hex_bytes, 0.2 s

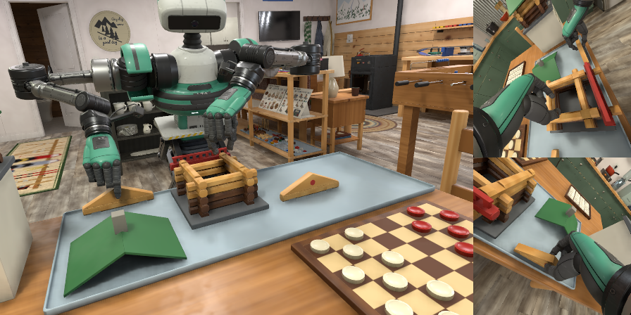R -304 291 669, 0 100 0, 40 0 -91, 6, tips 15 32 124, 16 60 125, 7 44 64, -10 41 57, -22 41 51. L -45 201 682, -1 100 -1, 76 1 65, 14, tips 15 -27 124, 15 -68 126, 6 -44 74, -10 -40 66, -21 -39 59. Base. Camera 340, -2 32 95, 100 6 0

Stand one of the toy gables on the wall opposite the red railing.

80D80A729800800800FFF80080080080080080080180D7F9800800800800800800736A697E98057F75C7DA3800800800800800800800800800800800800800800800800800800
